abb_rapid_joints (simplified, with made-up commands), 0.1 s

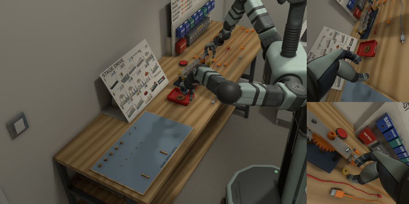R joints 153 36 -44 117 -3 17 -11, 362 -550 62, 0 1 -100, 72 -70 -1, 36, tips 13 15 104, 20 63 105, 5 63 105, -8 34 55. L joints 110 24 73 99 42 -6 -71, 497 -24 138, 0 0 -100, -45 89 0, 40, tips 13 -13 105, 20 -65 105, 6 -66 106, -9 -34 55. Torso joints 744. Base. Camera 480 1378 1203, 11 -78 -62, -99 -9 -7
T_ROB_R: MoveAbsJ [152.8,36.4,-43.5,116.7,-3.0,16.9,-11.0], v10, fine, tool0;
T_ROB_R: g_MoveTo 36.1;
T_ROB_R: Set_thumb [12.7,14.6,104.3];
T_ROB_R: Set_index [19.7,63.4,105.1];
T_ROB_R: Set_middle [4.8,63.3,104.9];
T_ROB_R: Set_ring [-8.2,33.8,55.3];
T_ROB_L: MoveAbsJ [110.0,23.7,73.2,99.4,42.0,-6.3,-70.9], v10, fine, tool0;
T_ROB_L: g_MoveTo 40.3;
T_ROB_L: Set_thumb [12.8,-12.6,104.8];
T_ROB_L: Set_index [20.0,-65.5,105.3];
T_ROB_L: Set_middle [5.7,-65.5,105.6];
T_ROB_L: Set_ring [-8.5,-33.7,55.3];
Set_torso [744.3];
Set_base [0.0,0.0,0.0];

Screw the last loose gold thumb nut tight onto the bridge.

T_ROB_R: MoveAbsJ [150.4,41.6,-44.6,114.6,-10.2,18.5,-22.4], v300, fine, tool0;
T_ROB_R: g_MoveTo 36.4;
T_ROB_R: Set_thumb [12.6,14.8,104.3];
T_ROB_R: Set_index [20.4,63.8,105.3];
T_ROB_R: Set_ring [-8.2,33.8,55.4];
T_ROB_L: MoveAbsJ [110.1,23.8,73.2,99.7,42.0,-6.2,-70.9], v20, fine, tool0;
T_ROB_L: g_MoveTo 40.6;
T_ROB_L: Set_thumb [13.0,-11.8,104.8];
T_ROB_L: Set_index [20.0,-65.7,105.2];
T_ROB_L: Set_middle [5.7,-65.6,105.6];
T_ROB_L: Set_ring [-8.5,-33.7,55.4];
Set_base [0.1,-0.1,0.0];
